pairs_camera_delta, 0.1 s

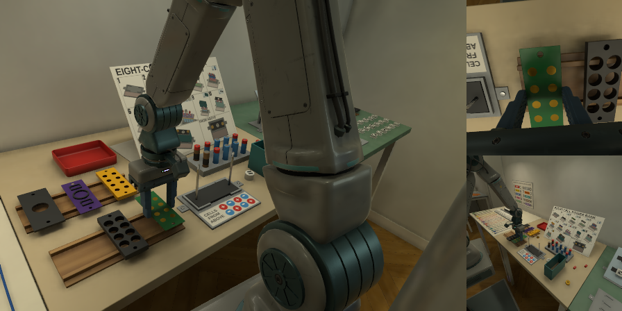R -164 112 654, -12 87 48, -72 26 -65, 48. Camera 1282, 12 -87 -48

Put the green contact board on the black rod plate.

position x=+10 y=-39 z=-14 rotation rx=+0.7 ry=-4.8 rz=-2.7 grip=-10
